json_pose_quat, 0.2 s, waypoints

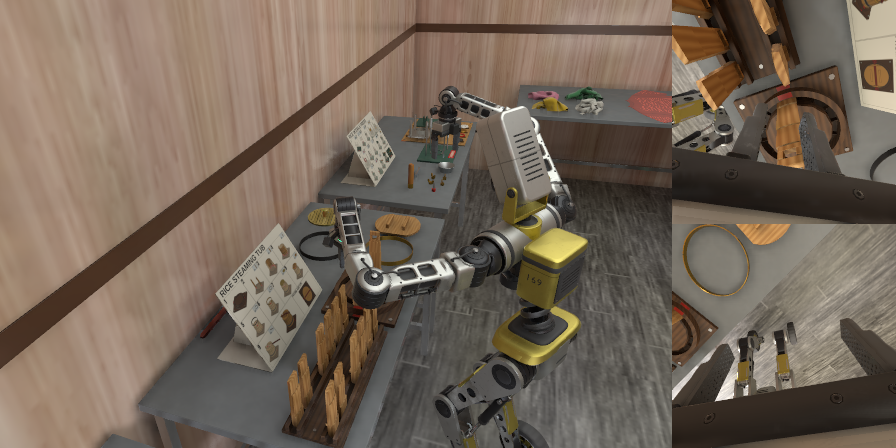R 516 -232 402, 0 0 -100, 0 -100 0, 110. L 388 374 228, 0 0 -100, 100 -4 0, 34. Base. Camera -597 1200 1117, 68 -54 -50, -64 -77 -4
{"right": {"position": [0.516, -0.232, 0.402], "rotation": [0.000, -1.000, 0.000, 0.000], "gripper": 0.110}, "left": {"position": [0.388, 0.374, 0.228], "rotation": [0.000, 0.722, 0.691, 0.000], "gripper": 0.034}, "base": [0.000, 0.000, 0.000]}

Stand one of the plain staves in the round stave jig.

{"left": {"position": [0.382, 0.399, 0.211], "rotation": [0.000, 0.579, 0.815, 0.000]}}
